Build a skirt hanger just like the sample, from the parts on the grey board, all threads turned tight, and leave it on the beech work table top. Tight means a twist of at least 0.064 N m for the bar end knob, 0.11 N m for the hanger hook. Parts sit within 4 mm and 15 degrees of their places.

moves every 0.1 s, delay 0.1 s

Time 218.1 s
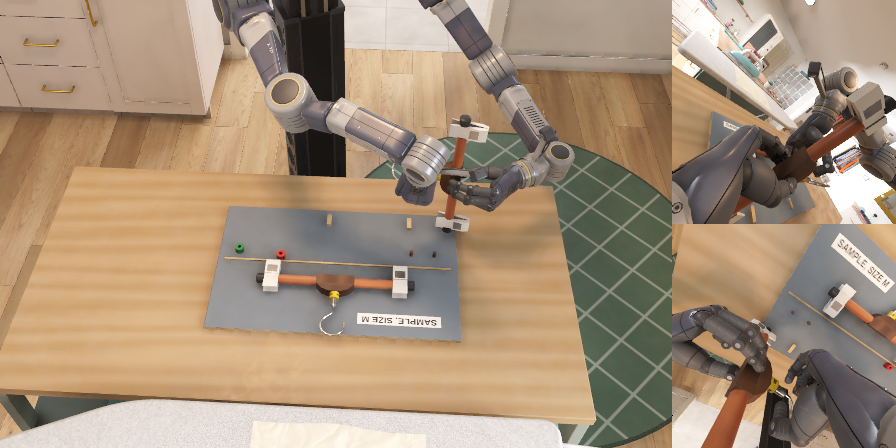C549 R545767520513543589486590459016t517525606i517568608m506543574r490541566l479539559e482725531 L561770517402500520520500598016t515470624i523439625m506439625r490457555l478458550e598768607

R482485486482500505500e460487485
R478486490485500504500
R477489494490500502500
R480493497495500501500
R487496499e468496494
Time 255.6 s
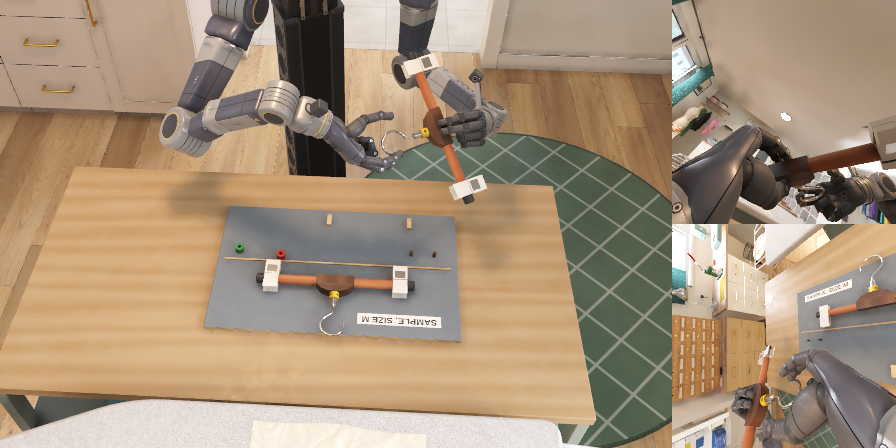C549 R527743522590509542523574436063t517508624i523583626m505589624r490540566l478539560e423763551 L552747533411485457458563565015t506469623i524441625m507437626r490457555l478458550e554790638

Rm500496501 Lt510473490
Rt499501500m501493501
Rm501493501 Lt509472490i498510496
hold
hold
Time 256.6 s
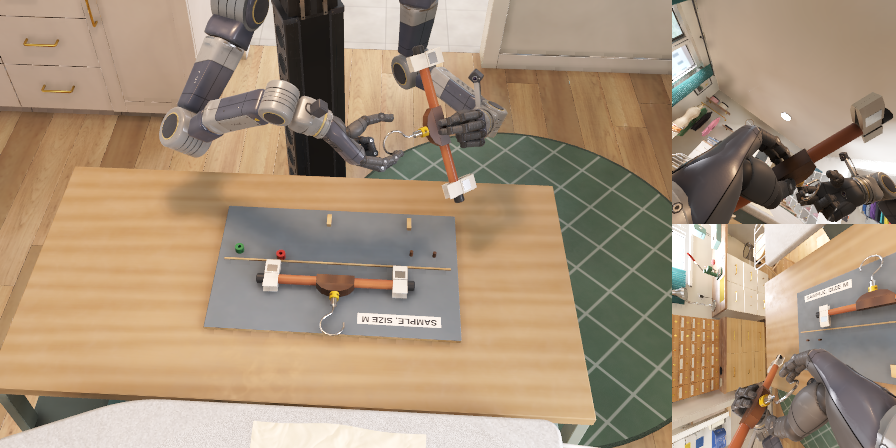C549 R527743522590509542523574436057t515511625i523583626m507583626r490540566l478539560e423763551 L552747533411485457458563565016t513470624i524439625m506439625r490457555l478458550e554790638

hold
hold
R502501501488499495500
R502500502475498489500 Lt507471489m500514493
R501500503470497486500
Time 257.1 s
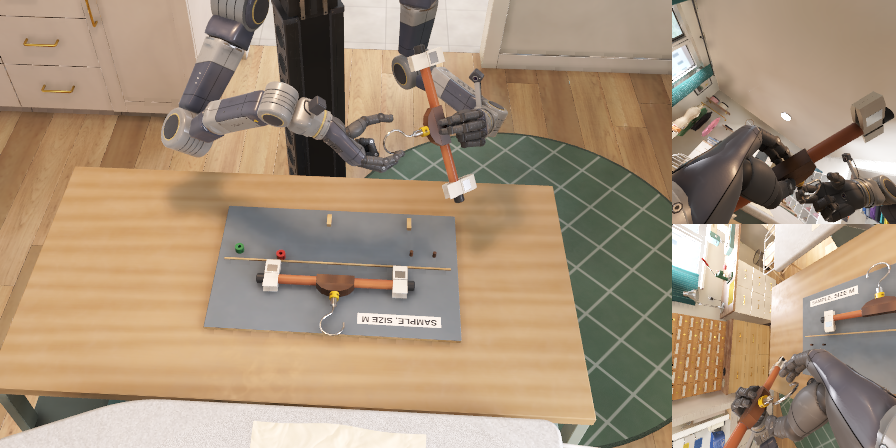C549 R527743522590509542529559425057t515511625i523583626m507583626r490540566l478539560e424768557 L553747533411485457458563565016t513471624i524439625m506439625r490457555l478458550e554790638

R501500502469497486500e501531547
R502500502474498488500
R502501502482499492500
R502501501490500496500
R502501501495500498500 L501501501
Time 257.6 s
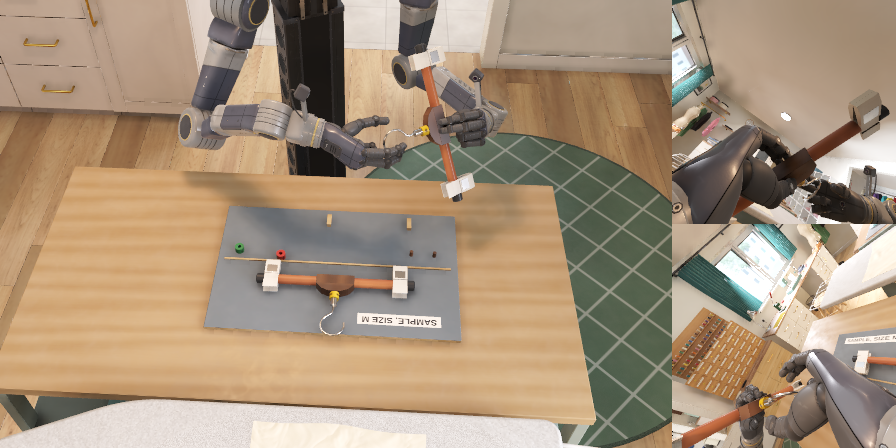C549 R526743522591509542540517410057t515511625i523583626m507583626r490540566l478539560e428779571 L553747533411485457458563565016t515471624i524439625m507440625r490457555l478458550e554790638

R502501501497499499500
hold
R502501501499500500500
hold
R503500502
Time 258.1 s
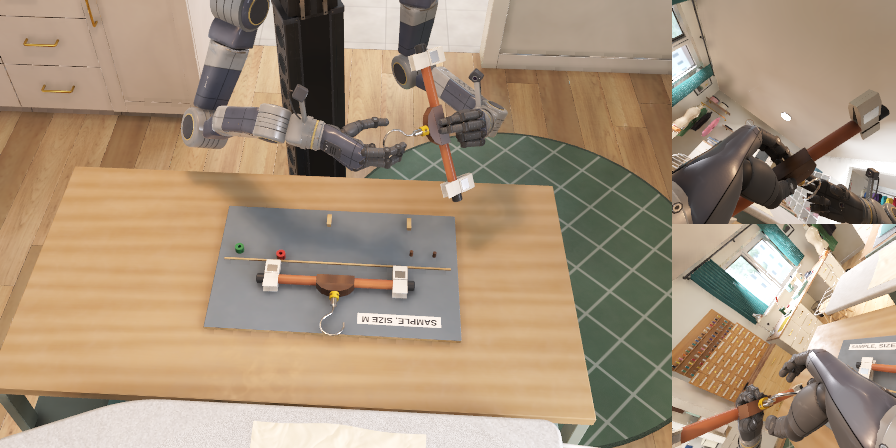C549 R526743522590508542541513410057t515511625i523583626m507583626r490540566l478539560e428780573 L552747533411485457458563565016t515471624i524439625m507440625r490457555l478458550e554790638

hold
Lt506470488
R502501501t500503500i500496500m500495500
Rt500511500i500489500m500488500
Rt500511500i500489500m500488500
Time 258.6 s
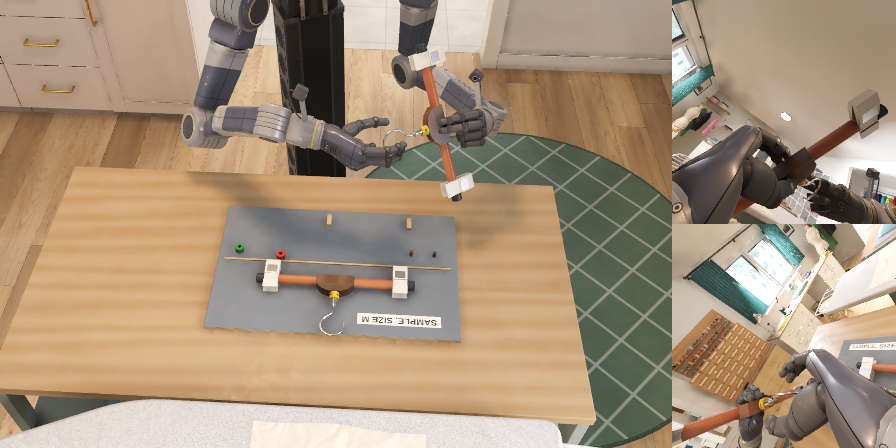C549 R526743522590508542541513410048t515514625i523578626m507577626r490540566l478539560e428780572 L552747533411485457458563565016t515471624i524439625m507440625r490457555l478458550e554790638

Rt500511500i500487500m500488500
Rt500509500i500494500m500494500
Rt500503500i500495500m500496500 Li497513495
Rt500504500
Rt500504499i500496499m500497499l500500499
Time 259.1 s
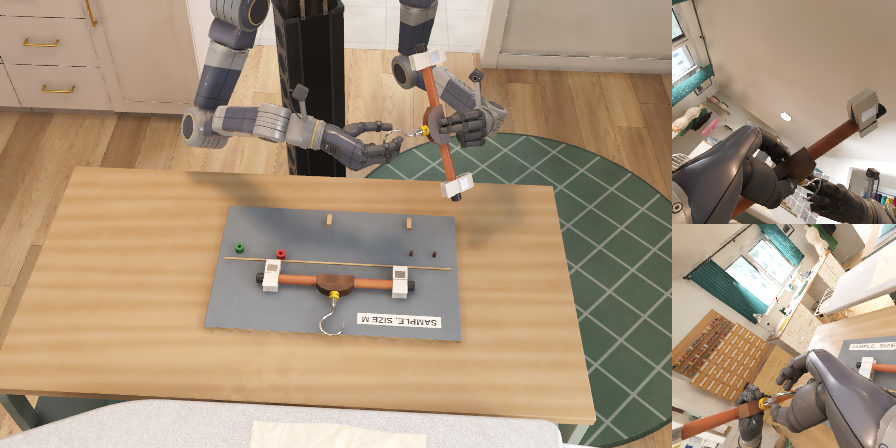C549 R526743522590508542541513410025t515526625i523566626m506566626r490540566l478539560e428780572 L553747533411485457458563565016t516471624i523439625m507440625r490457555l478458550e554790638

Rt500502500i500499500m500499500l501500500
hold
Ri500501500m500501500
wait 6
R503510499492497491500
R504518497483495482500
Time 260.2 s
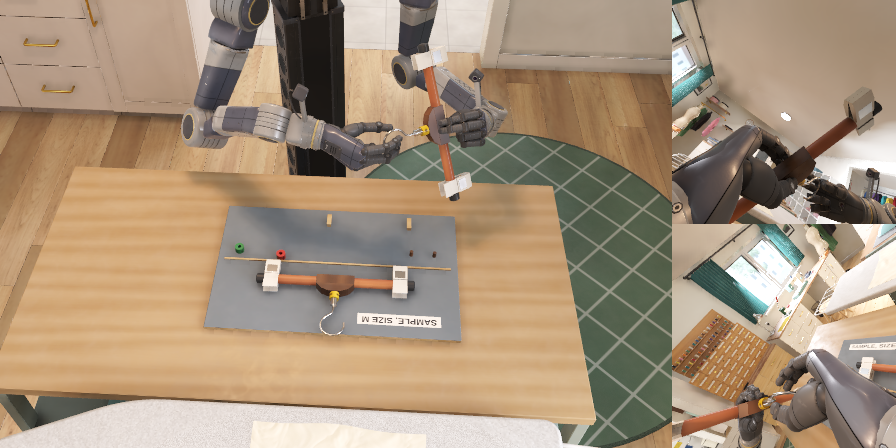C549 R527743522590508543542511410022t515528625i524565625m507565625r490540566l479539560e430782575 L552747533411485457458563565016t516471624i523439625m507440625r490457555l478458550e554790638

R503513497474497479500
R502504499467500481500e527512520
R502501500463501481500e528508508
R502500501460500480500e523503495
R502499500459500480500
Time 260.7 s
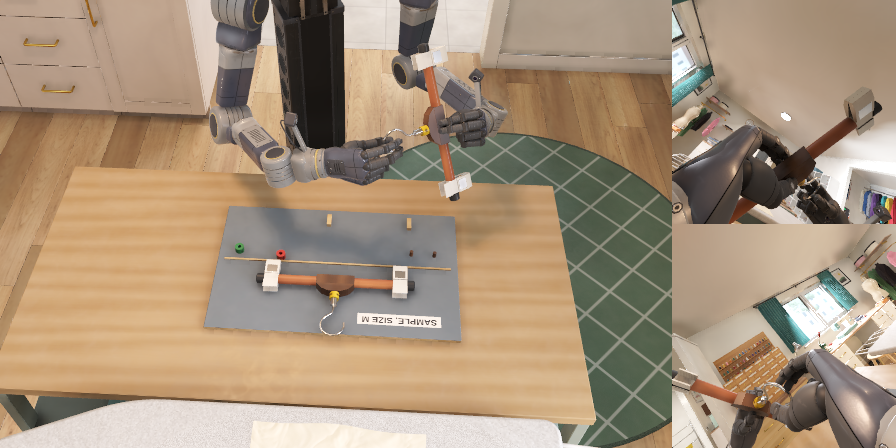C549 R527747521589499546538447424022t515528625i524565625m506565625r490540566l479539560e445788583 L553747533411485457458563565016t516471624i523439625m507440625r490457555l478458550e554790638

R501499500460501480500
R501499500463501481500
R501498500469501484500
R502498501476501487500
R502499502481500491500
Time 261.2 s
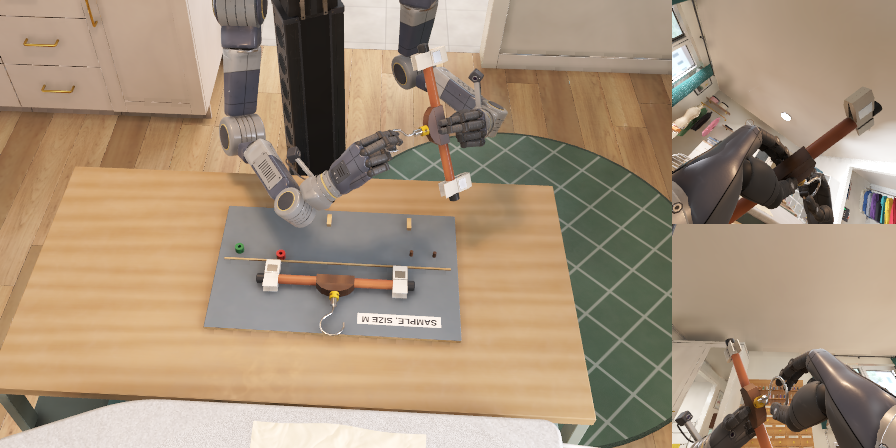C549 R527747520589499545511403477023t516528625i523565625m506565625r490540566l479539560e451783568 L552747533411485457458563565016t516471624i523439625m507440625r490457555l478458550e554790638

R501500502485500493500
R501500501488500494500t498501499
R502500501491500496500t497501499i501499500
Rt496501499
Li499511496
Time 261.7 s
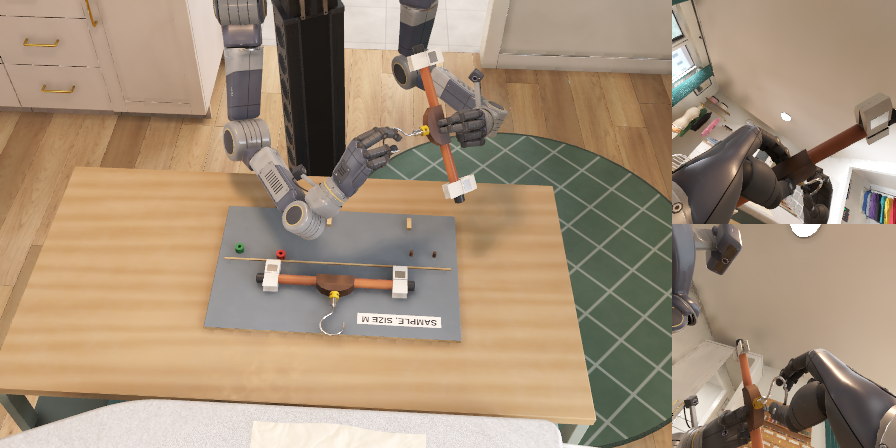C549 R527746520589499545500400499023t517528624i524566625m506565625r490540566l479539560e453780563 L552747533411485457458563565016t513470624i523440625m507439625r490457555l478458550e554790638

hold
Rt495502500 L501501501501500501500
hold
hold
Lt510470488m498516492
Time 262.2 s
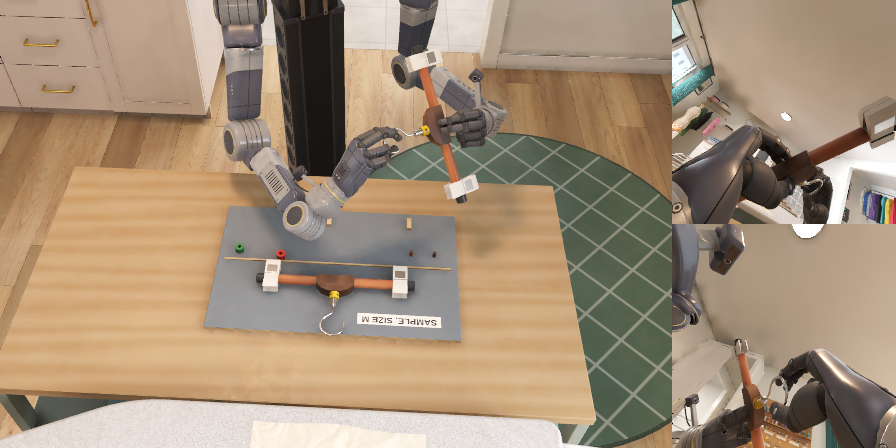C549 R527746520589500545500400499022t516528625i524566625m506565625r490540566l479539560e453780563 L553747533411485457457563565016t512470624i524440625m507439625r490457555l478458550e554790638

Rt495501499
Rt495493499i500507500m500507500
Rt495482499i501515500m500516500
Rt496477499i500519499m500517500
Rt497479499i500520499m500511500
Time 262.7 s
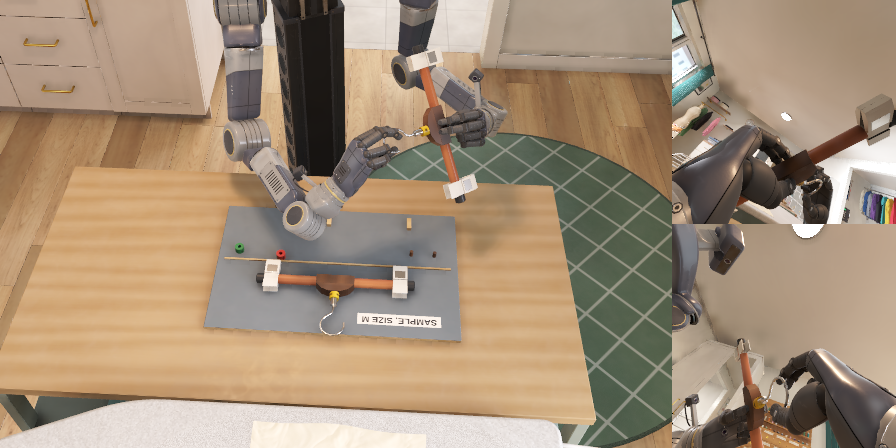C549 R528746520589500545500400499043t513518624i524575626m507576625r490540566l479539560e453780563 L552747533411485457458563565016t514471624i524439625m506440625r490457555l478458550e554790638

Rt501493500i500508500 Lt507470488i497512496m500513493
Rt503502501i500500501
Rt503506501i500495501 Lt502470488i498513495m500510495
Ri500496500
Rt501502500
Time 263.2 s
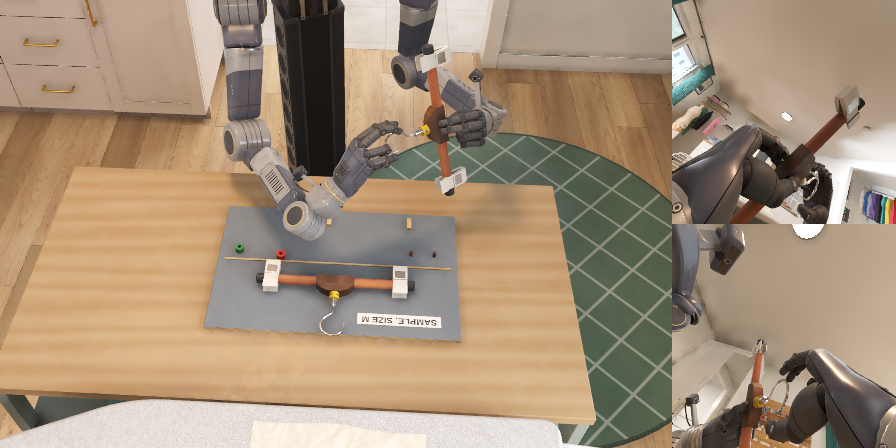C549 R528746520589500545500400500060t514509624i524584626m507583625r490540566l479539560e453780563 L552747533411485457457562565015t521471624i523438625m506442623r490457555l478458550e554790638

Lt499470488
hold
hold
hold
hold
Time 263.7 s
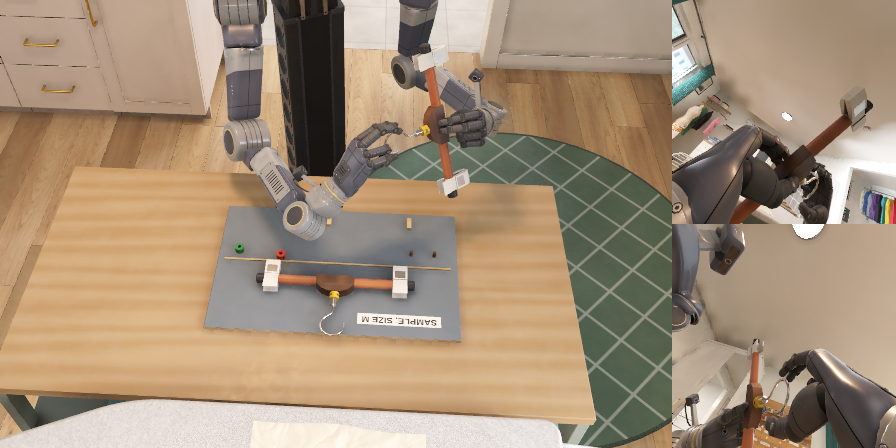C549 R528746520589500545500400500058t515510624i524583625m507583625r490540566l479539560e453780563 L552747533411485457457562565016t518471624i523438625m506441624r490457555l478458550e554790638

hold
Lt500470488
hold
hold
Lt500471489
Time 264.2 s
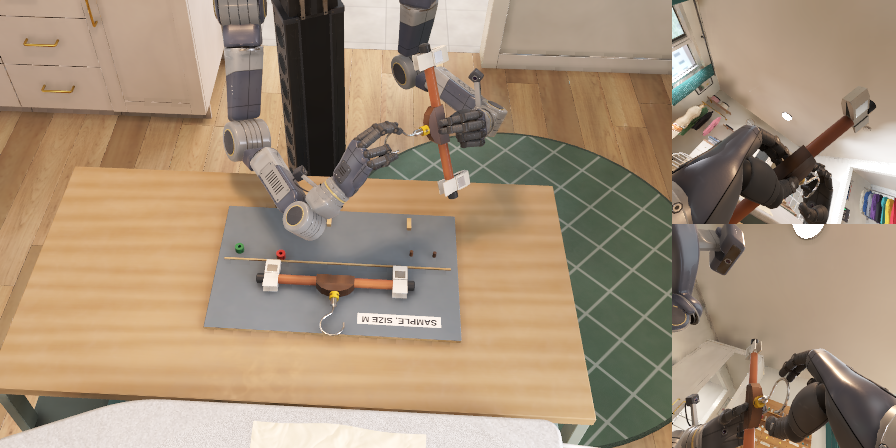C549 R528746520589500545500400500058t515510624i524583625m507583625r490540566l479539560e453780563 L552747533411485457457562565016t517471624i523438625m506441624r490457555l478458550e554790638

hold
hold
hold
hold
Lt501470488i498512496
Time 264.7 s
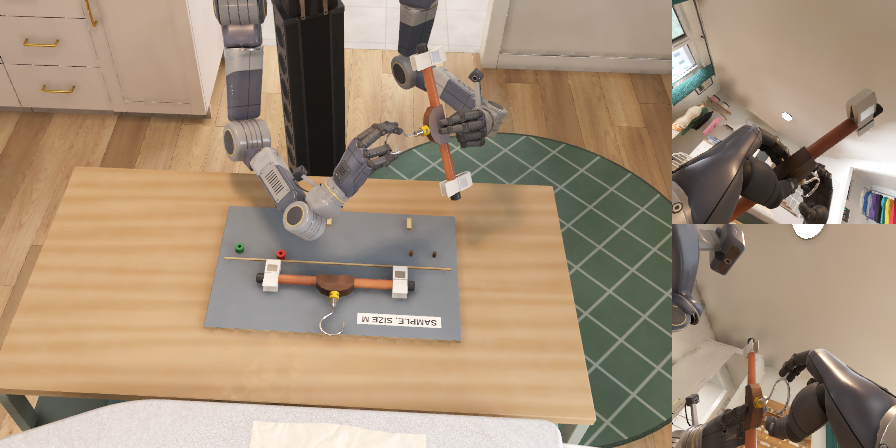C549 R528746520589500545500400500058t515510624i524583625m507583625r490540566l479539560e453780563 L552747533411485457457562565016t516471624i523439625m506441624r490457555l478458550e554790638

hold
R499501500
R495501499
R489500496
R483500492
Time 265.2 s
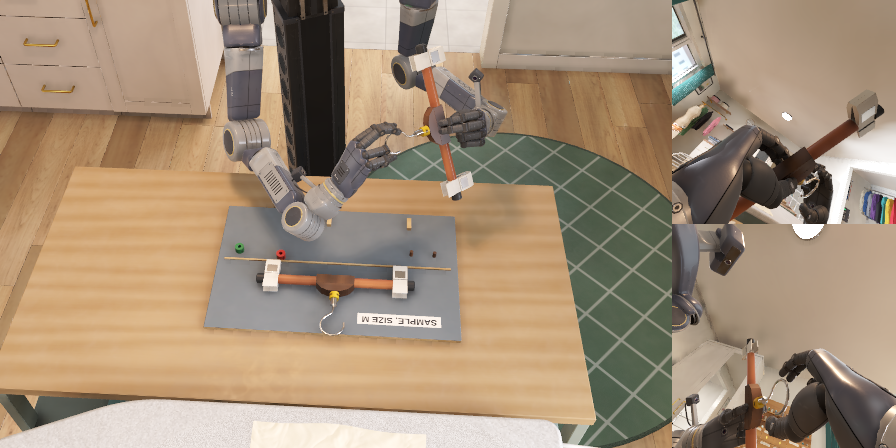C549 R526746520589500545500400500058t515510624i524583625m507583625r490540566l479539560e452780562 L553747533411485457457562565016t516471624i523438625m506440624r490457555l478458550e554790638

R479500490499500501500 L501501501501500500500
R479499490499500503500e484493490 L500503500504500502500
R480496491498499506500 L498505499511501505500
R482495492497499509500 L496507498519502508500
R484494493497499512500 L495509496525501511500
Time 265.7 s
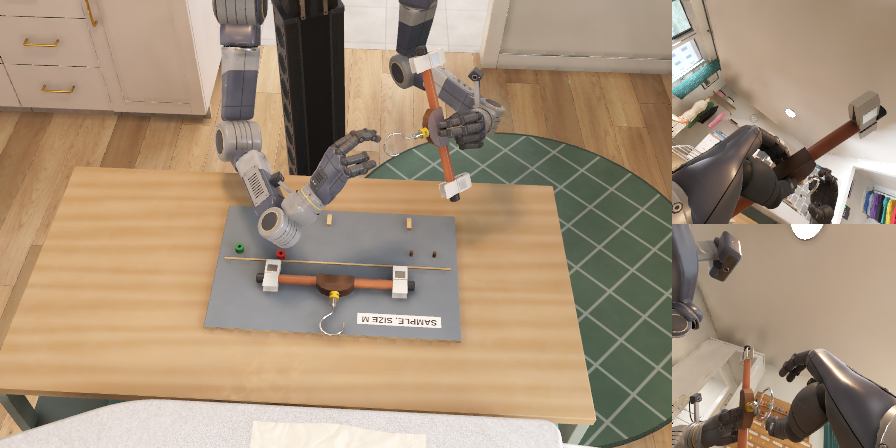C549 R514745514589506545506400502058t515510624i524583625m507583625r490540566l479539560e447777558 L551749532411486456455552573016t515470624i523439625m506440624r490457555l478458550e550790640

R485493493496499514500 L494511495529501513500
R487493492496499515500 L494511494531502515500
R489493491496499515500 L494512494532502515500
R492492491495499516500 L494512494532501515500
R494492490495499516500 L494512494532501515500
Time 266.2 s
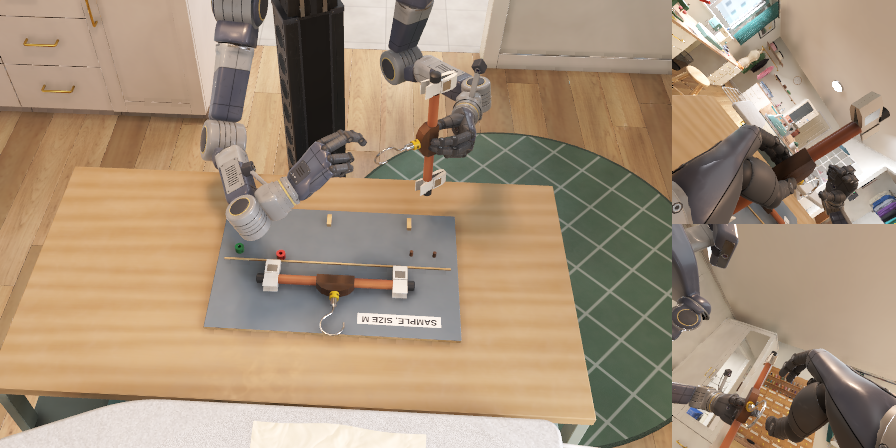C549 R506743508583533546532406509058t515510624i524583625m507583625r490540566l479539560e440769550 L547754529413490452452493587016t514470624i523439625m506439624r490457555l478458550e548790641

R500492489495499516500 L495511495532501515500
R506493489495499517500e488469477 L495511495532501514500
R513494491495499517500e491468478 L495511494532502514500e546497474
R518496494494499518500 L495511493533502515500
R523498498494499519500 L496512494533501515500
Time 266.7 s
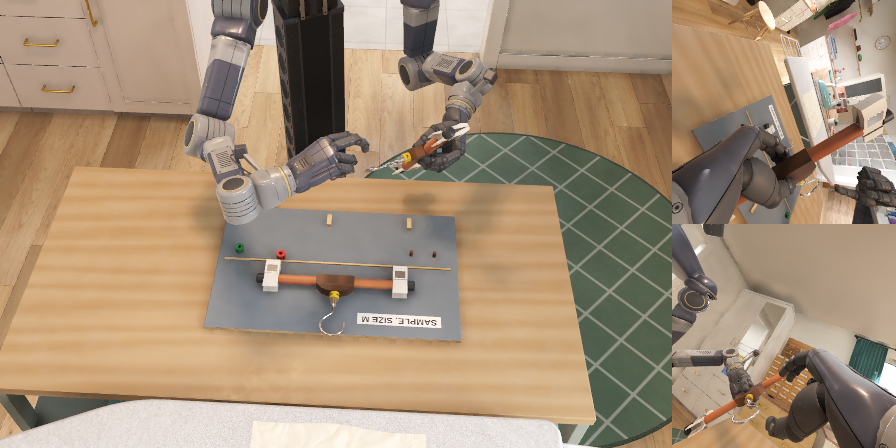C549 R507740502567561543560422519058t515510624i524583625m507583625r490540566l479539560e438754538 L543759525413497450465433566016t514470624i523438625m507439625r490457555l478458550e566789631

R526498501494499520500 L494510494532502515500
R528500505493499521500 L494509494530502514500
R531501508493499523500 L495508494528501513500t504472489m499515494
R533503510492499525500e509467486 L496506496522501510500
R536505512492498527500 L498504498514501506500
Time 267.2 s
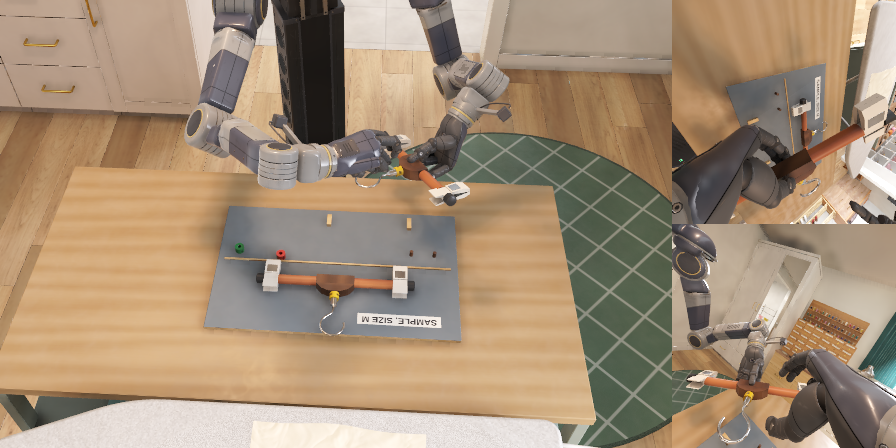C549 R521741503534587535585455528058t515510624i524583625m507583625r490540566l479539560e446738529 L539764521412503452487402518016t514469624i523438625m507438625r490457555l478458550e581782616

R536507514492498526500 L500503500507501503500
R536510514493499523500
R531514512494499517500
R524518510496499510500
R515517506498500505500
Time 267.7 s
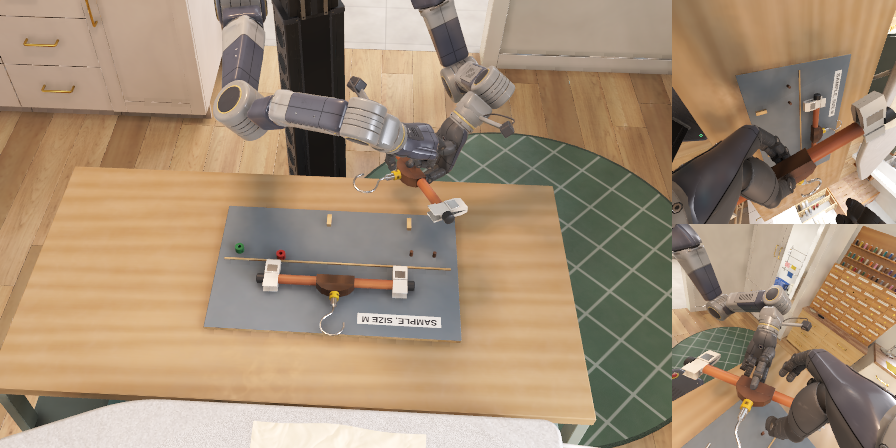C549 R538746508495597523594497534058t515510624i524583625m507583625r490540566l479539560e464725526 L539765520412504453491401509016t514469624i523438625m507438625r490457555l478458550e582781614

R508512503
R504507502
Lt505472489m499516493
hold
hold
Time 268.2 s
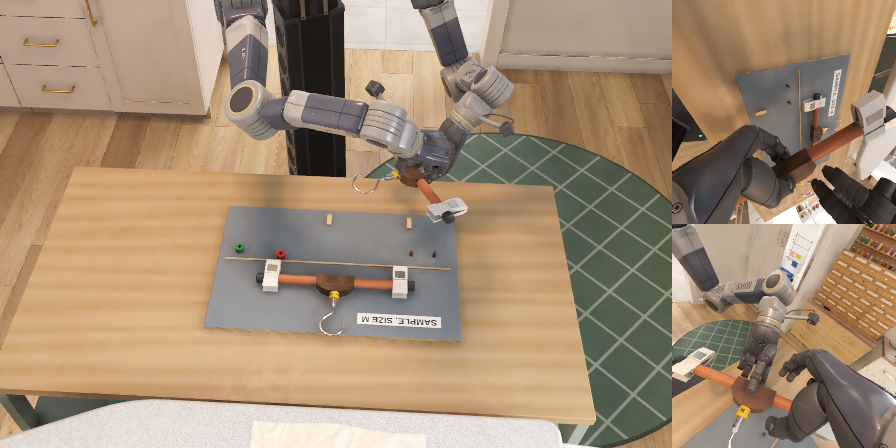C549 R540751509492597523594500534058t515510624i524583625m507583625r490540566l479539560e466727527 L538765520412504453491401509016t514469624i523438625m507438625r490457555l478458550e582781614

hold
hold
hold
hold
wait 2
R500502502499500500500
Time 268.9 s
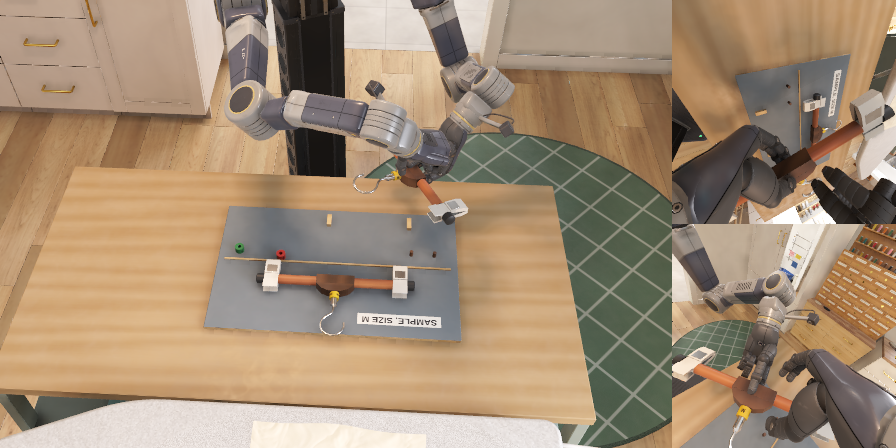C549 R541751509492597523594499534058t515510624i524583625m507583625r490540566l479539560e466727527 L538765520412504453491401509016t515469624i523438625m507438625r490457555l478458550e582781614

R500504504497499500500e480504498
R500508506495499500500e476505498
R499511508494499500500e475510499
R499515508494499500500
R499516507495499500500 Lt505472489m498516492
